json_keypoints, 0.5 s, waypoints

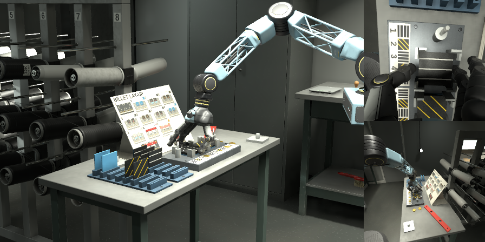R 773 19 906, 12 23 -97, 92 -38 2, 88, tips 0 -32 174, 30 107 170, 0 79 181, -30 107 170. Base. Camera 391 2115 1509, 20 -95 -22, -98 -20 0
{"arm": {"points": [759.1, -8.7, 1021.7, 723.2, 39.8, 904.6, 823.2, -1.8, 906.9], "thumb": [0.0, -32.1, 174.3], "index": [30.3, 106.8, 170.1], "middle": [0.0, 79.5, 181.5], "ring": [-30.3, 107.1, 170.0]}, "base": [0.0, 0.0, 0.000]}

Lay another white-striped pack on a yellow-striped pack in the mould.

{"arm": {"points": [758.6, -8.3, 1021.6, 716.5, 42.6, 904.5, 828.5, -3.8, 906.9], "thumb": [0.0, -30.5, 175.2], "index": [30.3, 107.9, 169.5], "middle": [0.0, 96.6, 176.3], "ring": [-30.3, 107.9, 169.5]}}
